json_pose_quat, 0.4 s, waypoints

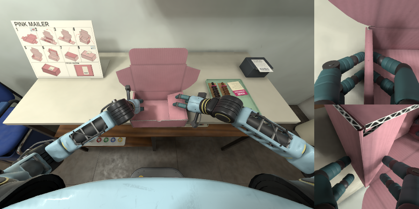R 436 -119 822, 57 46 -68, -2 83 55, 52, tips 18 -34 131, 19 34 131, -19 33 131, -19 -32 131. L 451 114 788, 65 0 -76, 2 -100 2, 3, tips 19 11 129, 19 -8 128, -19 -8 128, -19 11 126. Base. Head 0 56. Camera 120 -1 1280, 56 0 -83, 0 -100 0
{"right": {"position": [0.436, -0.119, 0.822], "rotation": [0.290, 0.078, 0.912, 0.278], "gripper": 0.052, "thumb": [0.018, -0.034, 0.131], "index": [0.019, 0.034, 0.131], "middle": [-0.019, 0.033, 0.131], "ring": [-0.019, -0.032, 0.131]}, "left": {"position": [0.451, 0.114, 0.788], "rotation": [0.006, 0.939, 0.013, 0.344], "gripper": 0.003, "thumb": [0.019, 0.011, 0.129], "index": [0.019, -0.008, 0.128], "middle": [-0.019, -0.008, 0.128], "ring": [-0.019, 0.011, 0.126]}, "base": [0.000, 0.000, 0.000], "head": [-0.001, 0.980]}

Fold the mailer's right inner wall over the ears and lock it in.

{"right": {"position": [0.436, -0.116, 0.803], "rotation": [0.332, 0.037, 0.936, 0.113], "gripper": 0.031, "thumb": [0.018, -0.024, 0.130], "index": [0.019, 0.022, 0.129], "middle": [-0.019, 0.021, 0.129], "ring": [-0.019, -0.020, 0.129]}, "left": {"position": [0.452, 0.114, 0.780], "rotation": [0.010, 0.937, 0.016, 0.348], "gripper": 0.000, "thumb": [0.019, -0.009, 0.118], "index": [0.019, 0.021, 0.109], "middle": [-0.019, 0.019, 0.109], "ring": [-0.019, -0.007, 0.116]}}
